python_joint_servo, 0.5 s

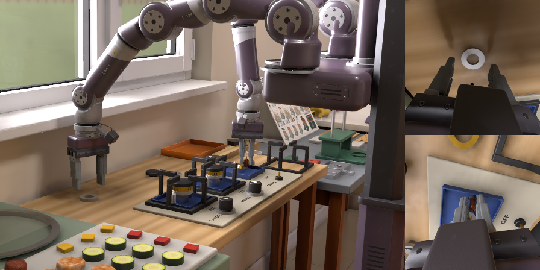R joints 6 52 41 97 0 -9 60, 333 -215 39, -1 0 -100, -91 -41 1, 16. L joints 8 77 18 46 0 39 -30, 560 263 48, -1 0 -100, -37 -93 0, 62. Torso joints 874. Base. Camera -432 1540 514, 45 -87 -21, -88 -47 3
right.servo_j([0.097, 0.899, 0.711, 1.689, 0.004, -0.153, 1.051])
right.gripper.move(0.016)
left.servo_j([0.147, 1.348, 0.323, 0.799, -0.003, 0.677, -0.527])
left.gripper.move(0.062)
torso.move(0.874)
base.move(0.000, 0.000, 0.000)

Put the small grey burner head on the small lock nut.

right.servo_j([0.098, 0.858, 0.710, 1.722, 0.007, -0.143, 1.048])
right.gripper.move(0.056)
left.servo_j([0.147, 1.347, 0.323, 0.800, -0.003, 0.676, -0.527])
